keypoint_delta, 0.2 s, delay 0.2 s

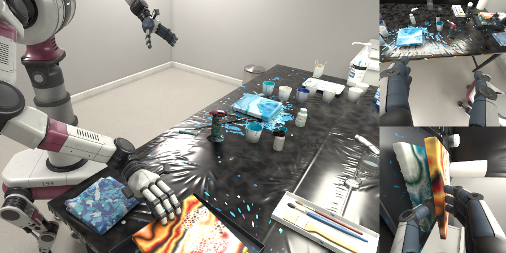R -39 555 471, 65 34 -68, 24 -94 -25, 9, tips 0 -17 144, 23 10 145, 0 10 145, -23 10 145. L -129 337 1354, 53 61 -59, -74 0 -67, 126, tips 0 76 145, 23 -74 147, 0 -74 147, -23 -74 147. Camera 1396, 1 51 86, 100 -3 0

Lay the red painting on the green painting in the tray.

R501502501494512505493530506t500521490i500486493m500488495r500486493 L500500500
